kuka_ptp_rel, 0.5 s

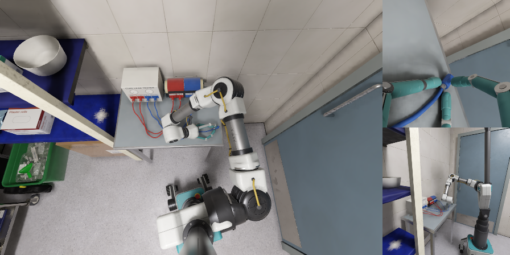R joints 115 9 -137 105 -90 103 52, 447 -247 19, 7 -86 -50, -84 -33 44, 18, tips 0 -15 199, 13 8 200, -13 8 199. Torso joints 248. Base. Camera 148 -20 945, 34 -10 -93, -28 -96 0

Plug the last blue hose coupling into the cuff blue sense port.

PTP_REL {A1 -0.09, A2 0.88, A3 -0.76, A4 0.30, A5 -0.93, A6 -0.61, A7 -0.23}
GRIP(16.6)
SET_thumb({thumb_x 0.0, thumb_y 1.2, thumb_z 0.3})
SET_index({index_x -1.0, index_y -0.6, index_z 0.0})
SET_middle({middle_x 1.4, middle_y -1.2, middle_z -0.2})
